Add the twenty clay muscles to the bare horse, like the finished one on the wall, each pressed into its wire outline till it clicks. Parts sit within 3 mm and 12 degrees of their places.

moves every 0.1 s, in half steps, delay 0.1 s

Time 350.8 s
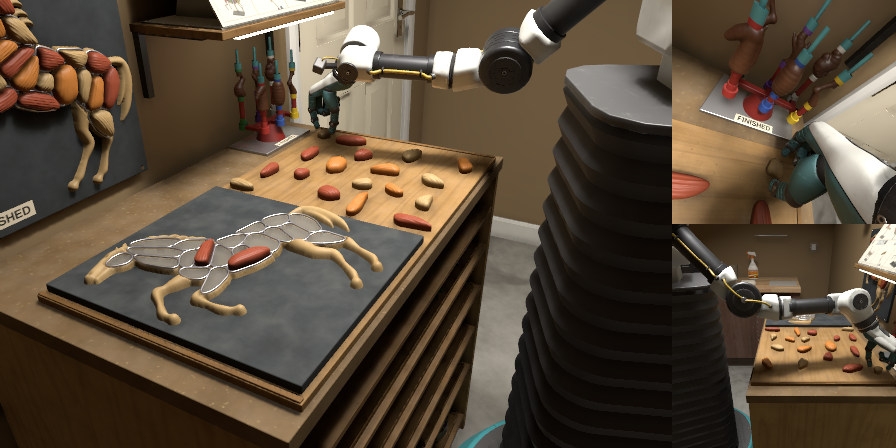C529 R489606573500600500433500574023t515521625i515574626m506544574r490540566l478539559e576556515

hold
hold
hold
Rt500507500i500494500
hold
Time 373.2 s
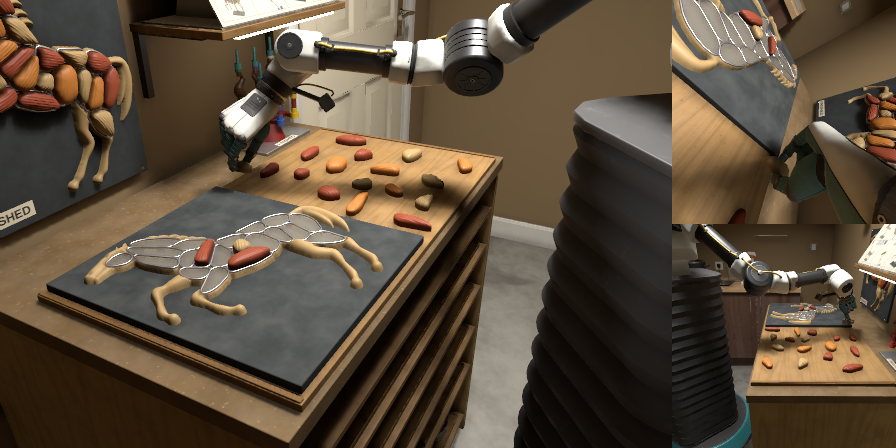C529 R450598499467592524441500420009t515530624i516562625m506545563r490542556l478542551e554548484

R542474396500510500500
R547482385500512500500
R547490379500514500500
R547494379500514500500
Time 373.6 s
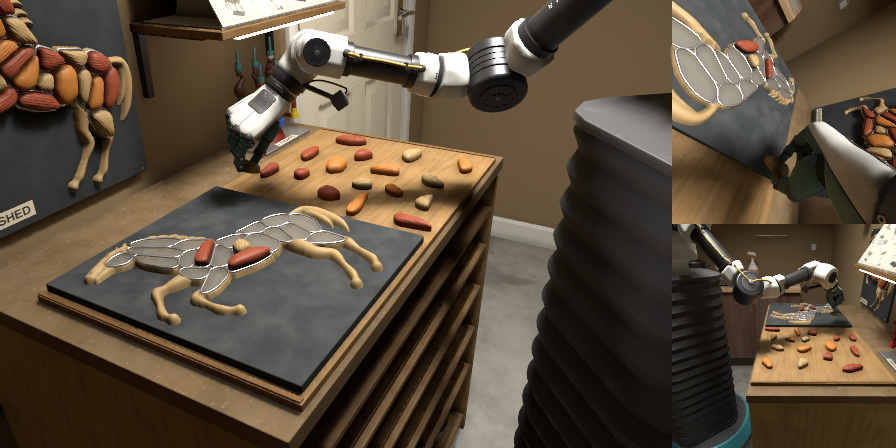C529 R457593482469591526436500424009t515530624i516562625m506545563r490542556l478542551e564556483

R547498379500512500500
R545502382500512500500
R541504394500512500500
R536506407500510500500
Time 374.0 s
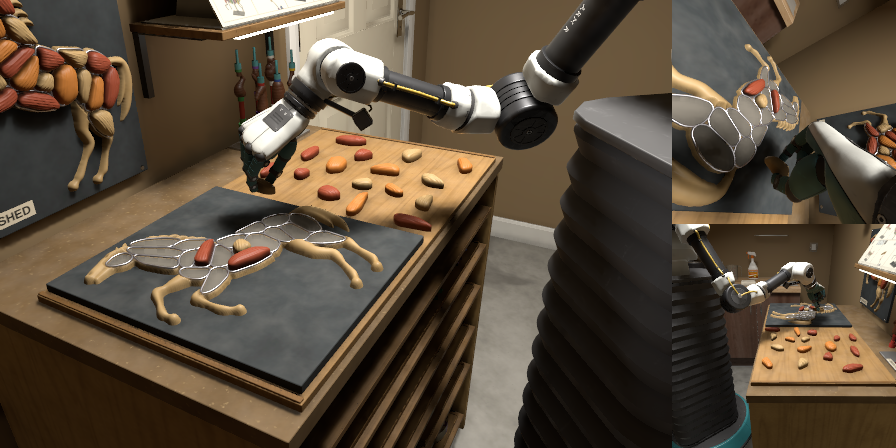C529 R466593460471591529429500429009t515530624i516562625m506545563r490542556l478542551e572567468

R529506425500508500500
R522506442500506500500
R516508463
R511510476
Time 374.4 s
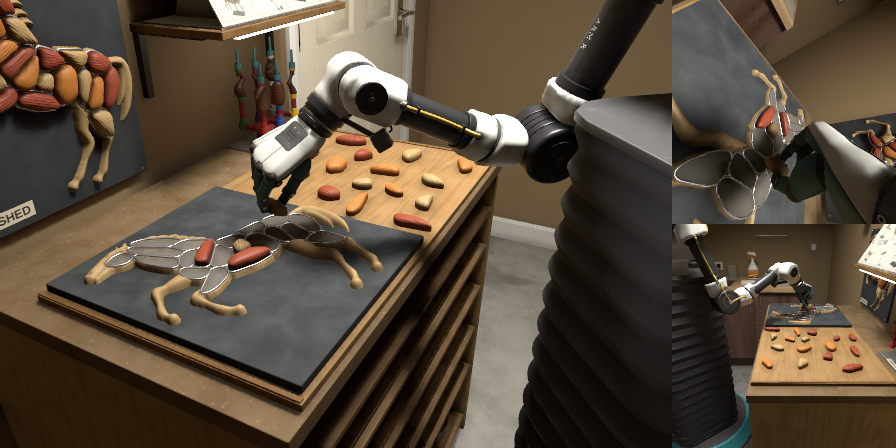C529 R471594445473591530425500434009t515530624i516562625m506545563r490542556l478542551e576573450

R504508489
R502504494
hold
R501498498
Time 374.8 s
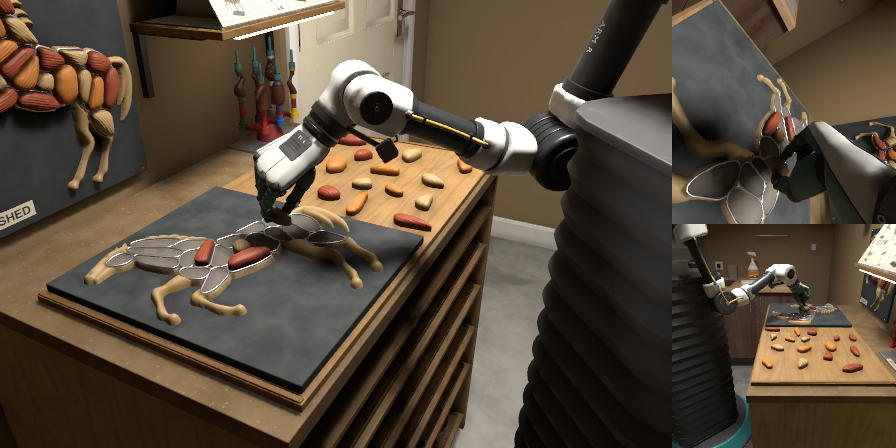C529 R473596442473591531425500434009t515530624i516562625m506545563r490542556l478542551e578574446

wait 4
R500498500
hold
hold
hold
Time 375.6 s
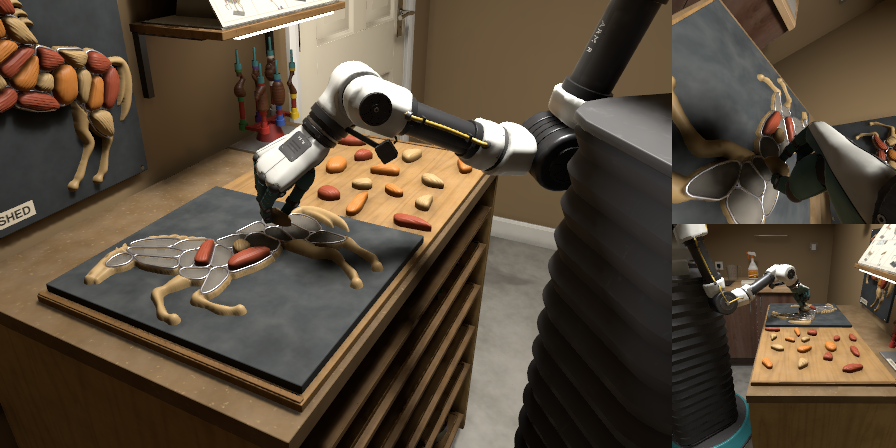C529 R473597442473591531425500434009t515530624i516562625m506545563r490542556l478542551e577574447

R500506500500502500500
R499516502
R502526501t502512497r500501500
R503524499
R503520499
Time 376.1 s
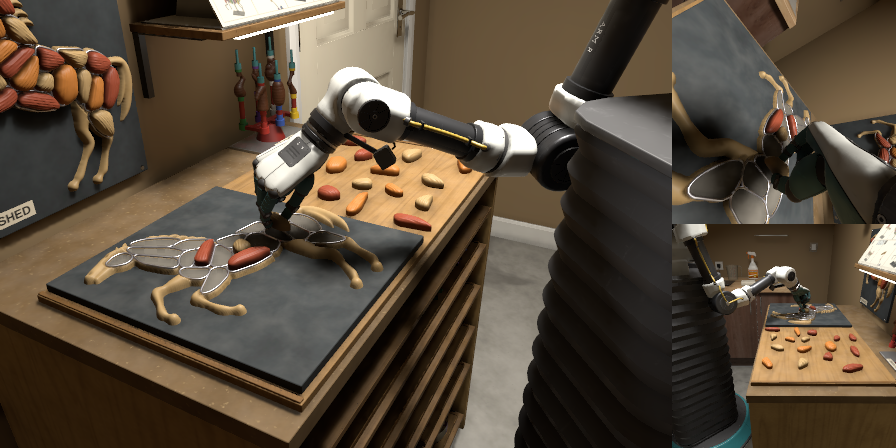C529 R472600443473591531424500435009t515530624i516562625m506545563r490543556l478542551e578574447

R501512498
R501506498
hold
hold
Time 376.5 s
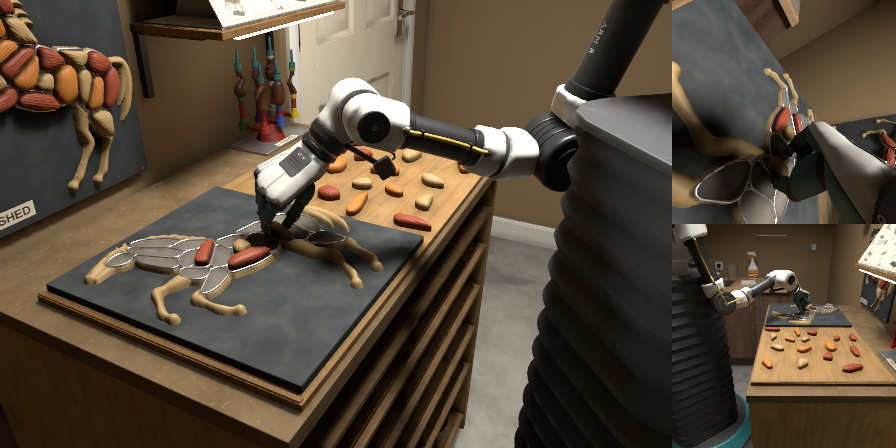C529 R472603443473591531424500435008t516530624i515562625m506545563r490543556l478542551e579574447

Rt501508498i501492498
Rt500503499i500497499
Rt500499500i500501500
Rt500497500i500503500
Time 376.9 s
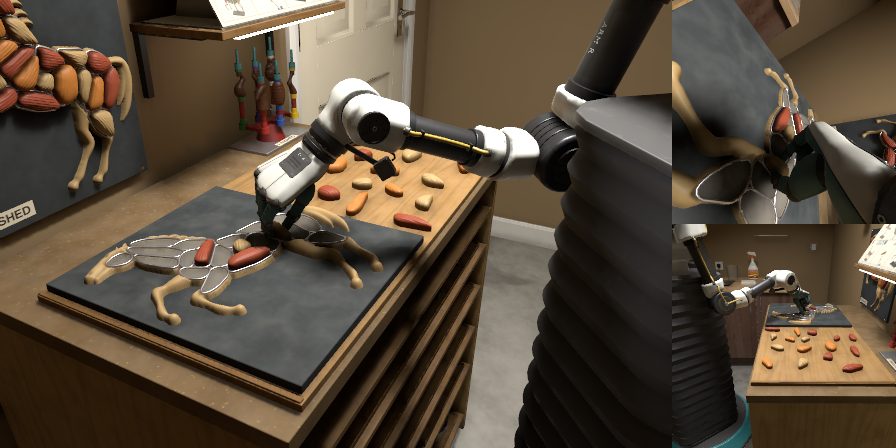C529 R472603443473591531424500435009t516530624i515562626m506545563r490543556l478542551e579574447

Rt500495500i500505500
Rt500494500i500507500m500500502r500498503l501498502
Rt500497500i500504500m500499507r500499503l500499503
Rm500498508r500498507l501498506
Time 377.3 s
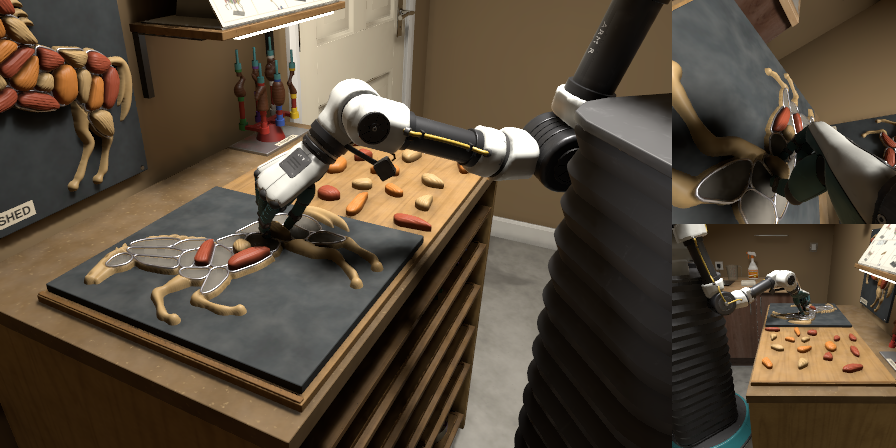C529 R472603443473591531424500435017t516525624i515568626m506545564r490543557l478541551e579574447

Rm500499507r500500504l500499504
R501494498m500500505r500500503
R501492498m500500502r500500502l500500502
R501488498m500501502r500500502
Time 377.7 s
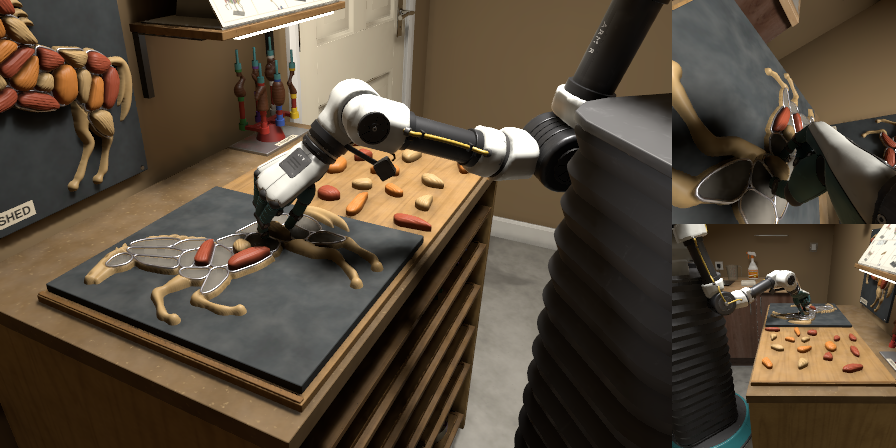C529 R472603443473591531424500435018t516524624i515570626m506543572r490541562l478539557e579574447

R501486498r500500502
R500482500495500496500r500500502l501500501
R500482500489500489500l501500501
R497482503479500481500r500499501
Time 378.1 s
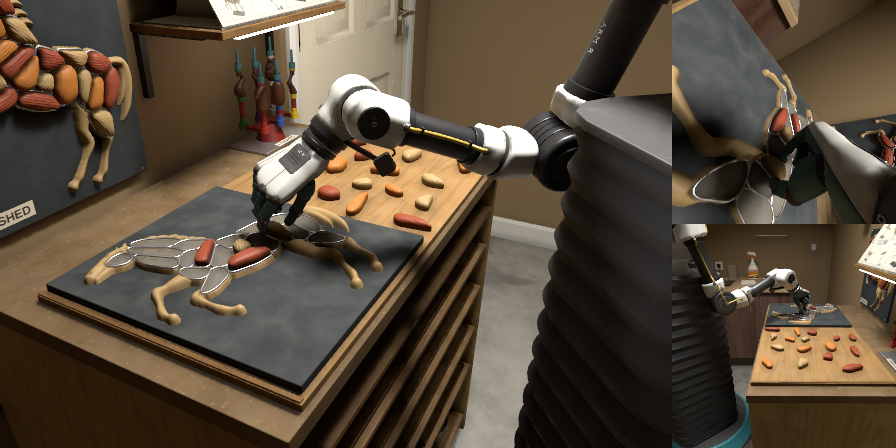C529 R472601443474592530424500435018t516524624i515570626m506544574r490541565l478539558e578574447

R496484505471500476500
R495486507466500472500
R496488505466500472500
R497490501473500477500
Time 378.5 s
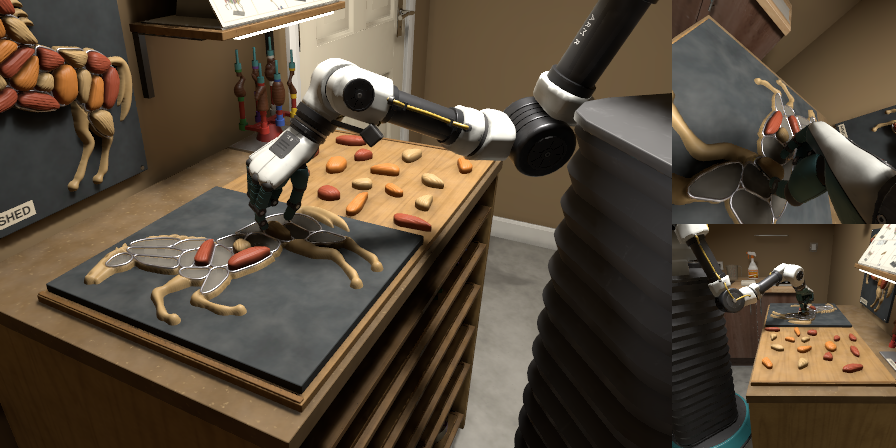C529 R472599443488598514424500435018t516524624i515570626m506544574r490540566l479539559e571571456

R500490500481500484500
R501492498490500492500
hold
hold
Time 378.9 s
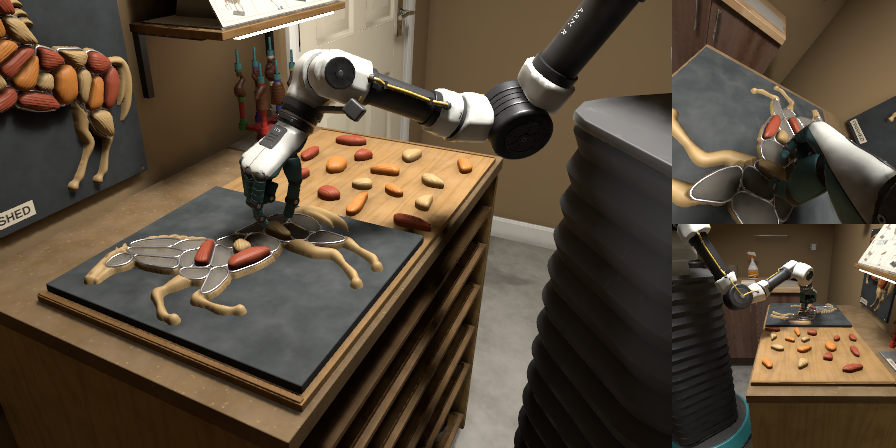C529 R472598443500600500424500435018t516524624i515570626m506544574r490540566l479539559e566567463

R498496489
R493496478
R490496470
R492498471
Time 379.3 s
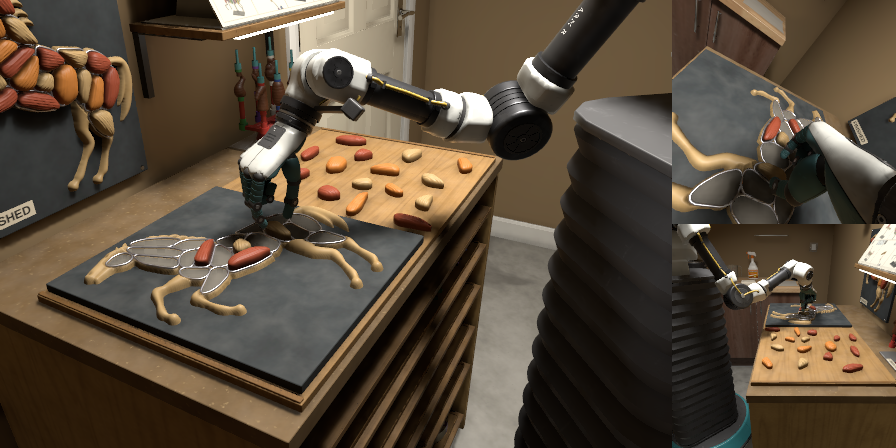C529 R471598442500600500424500435018t516524624i515570626m506544574r490540566l479539559e565567461

R495502479
R500508489
R501522498
R502528501
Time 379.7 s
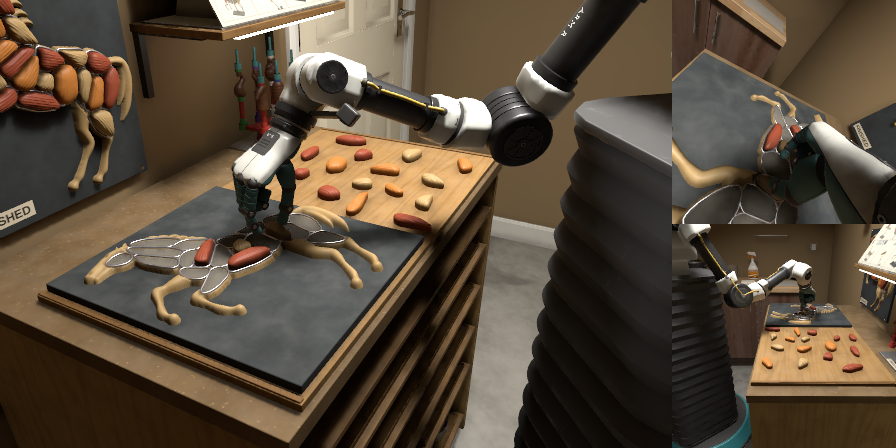C529 R470598438500600500424500435018t516524624i515570626m506544574r490540566l479539559e564568456

R499506504t499501500
R492488510t498502500
R477486521
R472494528
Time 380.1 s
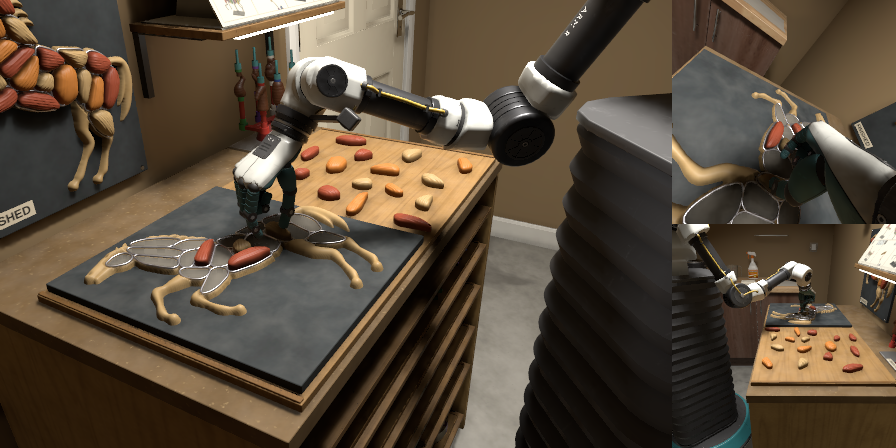C529 R470599439500600500424500435018t516524624i515570626m506544574r490540566l479539559e563567456

R482518519
R495526507
R508510495t498500500
R513492490
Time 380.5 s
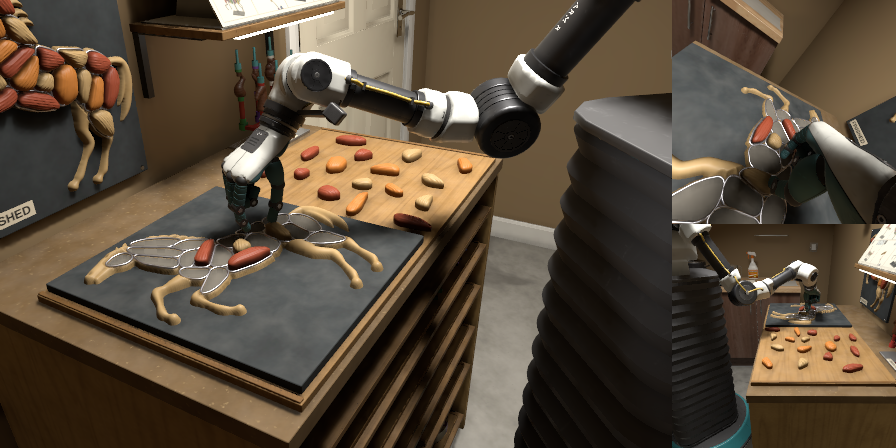C529 R465599442500600500424500435018t517524624i515570626m506544574r490540566l479539559e560565458

R512490485t499498501
R510496485t500498501
R511518489
R507530494
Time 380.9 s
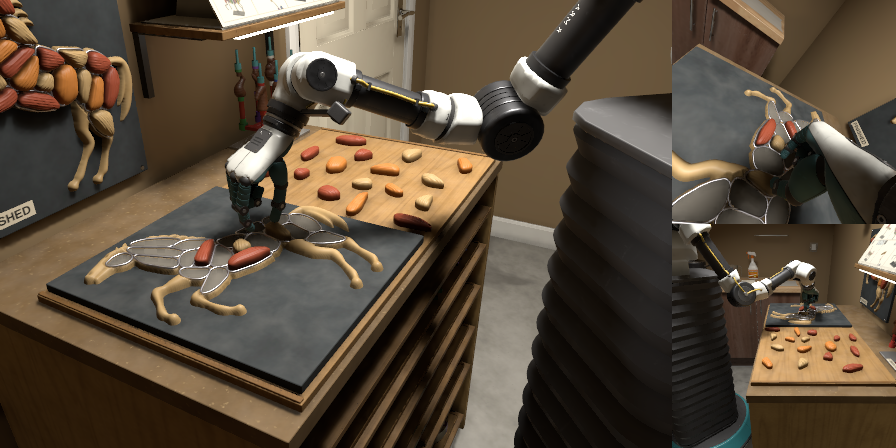C529 R467599441500600500424500435018t514524625i515570626m506544574r490540566l479539559e562566458

R505532498t501501500
Rt502501500
R503532499t503501500
R503530499t504500501
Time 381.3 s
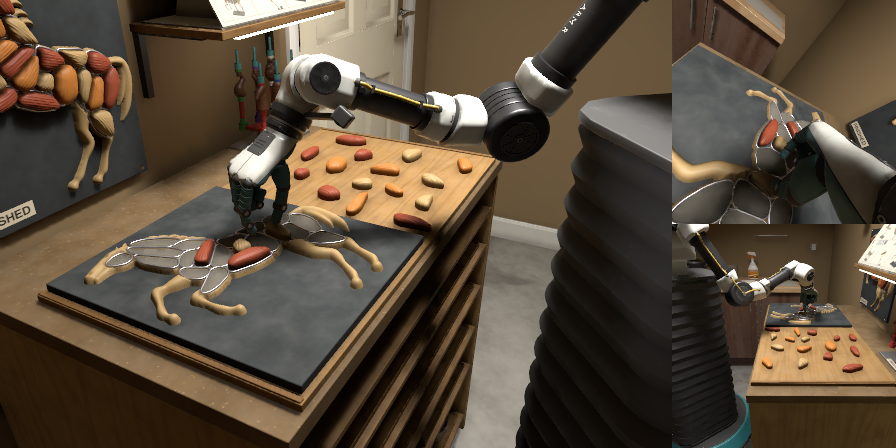C529 R468599440499600501424500435018t512524624i515570626m506544574r490540566l479539559e562566457

R503518497t504501501
R505504498
R503494497t504501501
R505486498
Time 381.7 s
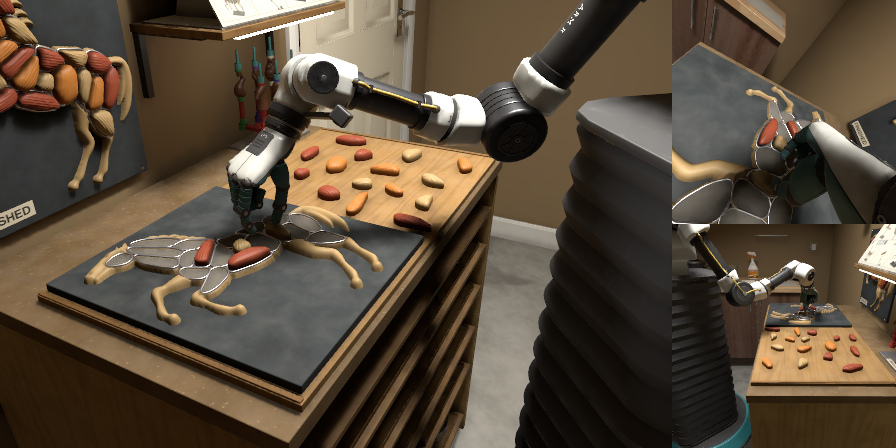C529 R468599440500600501424501435018t513524624i515570626m506544574r490540566l479539559e561566457

R512484502497498501500t504500501
R520486510t500499500
R524496516t498499500
R522504515
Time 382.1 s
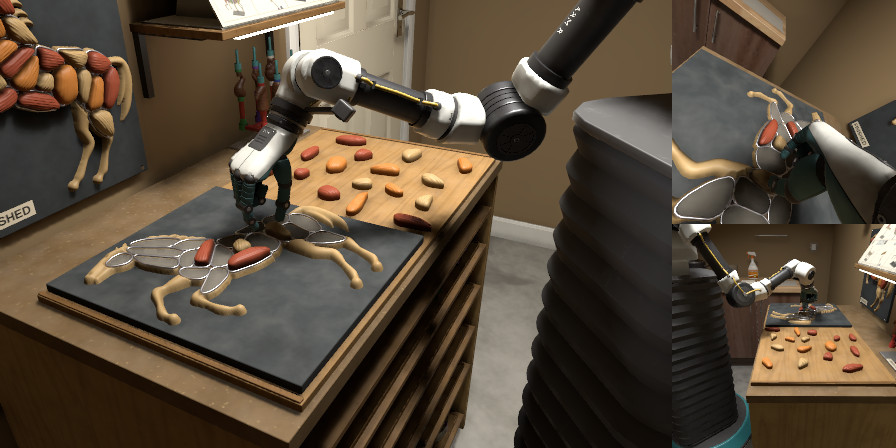C529 R469597441500600500425500434017t518525625i515570626m506544574r490540566l479539559e563566460

R515514512
R509522504
R504522500
R501516498
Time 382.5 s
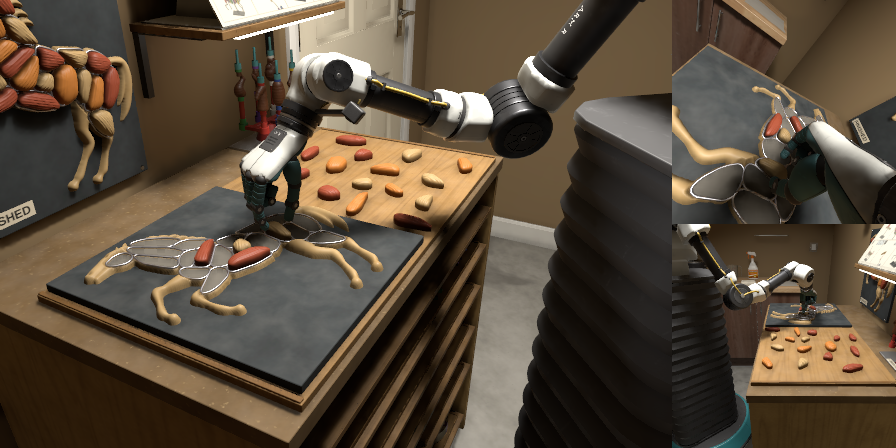C529 R472600444500600500425500434018t516524625i515570626m506544574r490540566l479539559e566567463

R501506498
hold
hold
Rt500507500i500494500
hold
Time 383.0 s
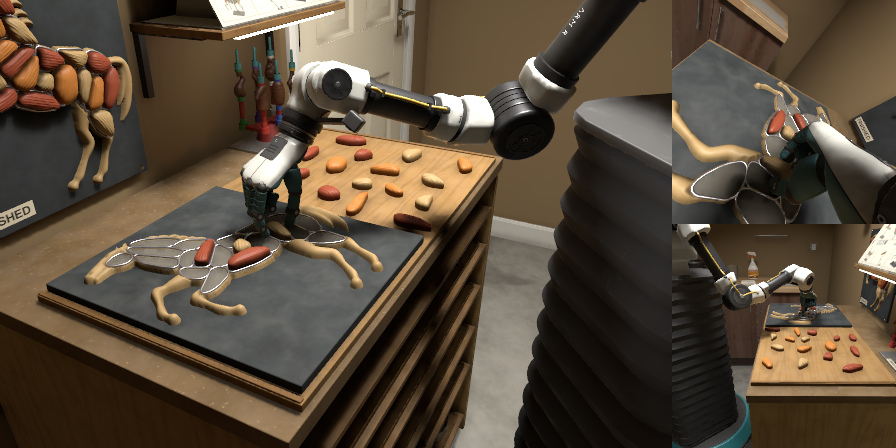C529 R472603444500600500425500434018t516524625i515570626m506544574r490540566l479539559e567567462

Rt500507500i500494500
Rt500503499i500496499
Rt500506498i501493498m500500498r500500499l500500499
Rt500510497i501489497m500500497r500500497l500500497
Rm500500497
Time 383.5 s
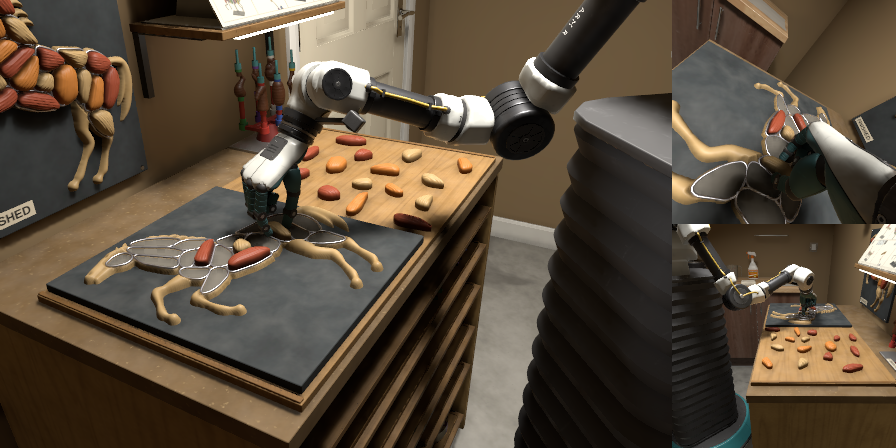C529 R472603444500600500425500434009t516530625i515564626m506544574r490540566l479539559e567567462

R503494499t500511497m500500497r500500497l501501497
R503490499t501511497i502490497m500500497r500500497l501501498
R503486499i502489497m500500497l501501498
R501478498t501511497m500500497r500500497l500500498
